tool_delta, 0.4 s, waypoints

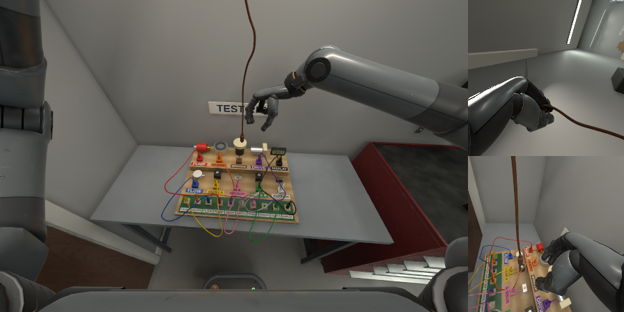R 75 307 412, -24 94 -25, -72 0 69, 37, tips 16 20 123, 26 73 124, 6 74 125, -13 40 66. L 13 -130 398, 63 43 65, -62 78 8, 3, tips 17 -36 124, 24 -54 125, 6 -57 125, -14 -43 56. Base. Head 0 49. Camera 641, 0 75 66, 100 0 0

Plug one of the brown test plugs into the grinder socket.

R496499501500500500499t500500500i500500500m500500500r500500500 L500500499500500500497t503484495i499510496m500506497r500501500 B500500500
